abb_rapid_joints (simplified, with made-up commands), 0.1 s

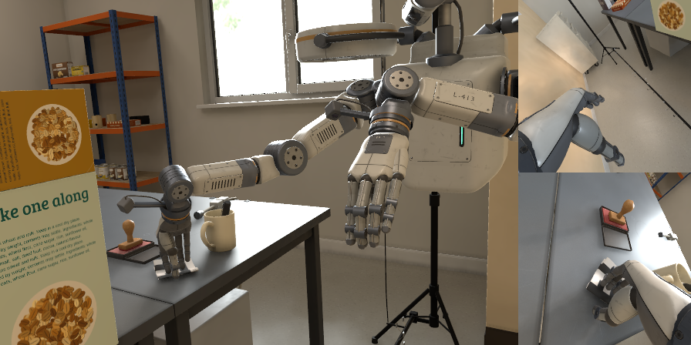R joints 58 23 21 30 -34 -93 93, 472 -492 760, 6 13 -99, -55 -82 -15, 39, tips 15 20 124, 21 74 126, 4 73 125, -12 72 122, -27 76 110. L joints 77 13 -68 87 42 -93 64, 531 -16 931, 0 0 -100, -100 0 0, 96, tips 15 12 123, 21 -106 124, 4 -106 125, -13 -107 122, -28 -104 102. Torso joints 502. Camera 1153 202 1136, -82 -54 -17, -54 84 -7
T_ROB_R: MoveAbsJ [57.9,22.9,20.6,29.5,-34.4,-93.0,92.9], v10, fine, tool0;
T_ROB_R: g_MoveTo 39.0;
T_ROB_R: Set_thumb [15.3,19.8,124.1];
T_ROB_R: Set_index [20.6,74.2,125.6];
T_ROB_R: Set_middle [4.3,73.4,125.1];
T_ROB_R: Set_ring [-12.4,72.1,121.9];
T_ROB_R: Set_little [-27.5,75.9,109.6];
T_ROB_L: MoveAbsJ [77.3,12.7,-68.3,87.1,41.6,-92.7,63.5], v10, fine, tool0;
T_ROB_L: g_MoveTo 96.0;
T_ROB_L: Set_thumb [15.0,12.0,123.1];
T_ROB_L: Set_index [21.1,-105.6,124.2];
T_ROB_L: Set_middle [4.0,-106.2,125.3];
T_ROB_L: Set_ring [-12.6,-106.9,121.5];
T_ROB_L: Set_little [-28.2,-104.4,102.2];
Set_torso [502.2];

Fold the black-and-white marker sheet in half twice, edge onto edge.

T_ROB_R: MoveAbsJ [57.7,23.2,20.9,29.3,-34.0,-92.7,92.6], v30, fine, tool0;
T_ROB_R: g_MoveTo 30.5;
T_ROB_R: Set_thumb [15.3,22.9,124.3];
T_ROB_R: Set_index [20.6,68.2,125.6];
T_ROB_R: Set_middle [4.3,68.2,125.2];
T_ROB_R: Set_ring [-12.4,67.7,121.9];
T_ROB_R: Set_little [-27.5,72.9,109.6];
T_ROB_L: MoveAbsJ [77.3,12.6,-68.3,87.0,41.6,-92.6,63.5], v10, fine, tool0;
